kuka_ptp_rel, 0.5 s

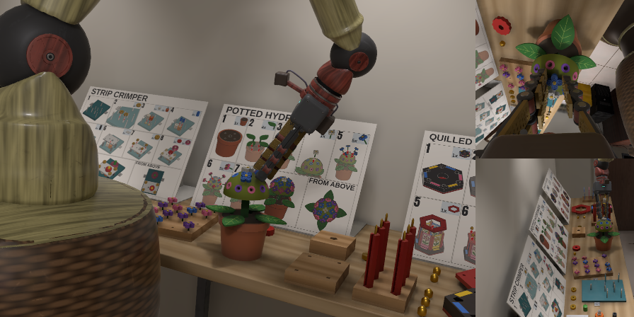R joints 11 20 22 101 31 59 19, 507 31 187, -20 49 -85, -80 -58 -15, 23. Torso joints 256. Base. Camera -255 -707 412, 67 72 -19, 74 -66 8

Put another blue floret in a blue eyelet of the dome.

PTP_REL {A1 0.02, A2 0.08, A3 -0.01, A4 -0.07, A5 0.02, A6 0.07, A7 0.02}
GRIP(37.7)
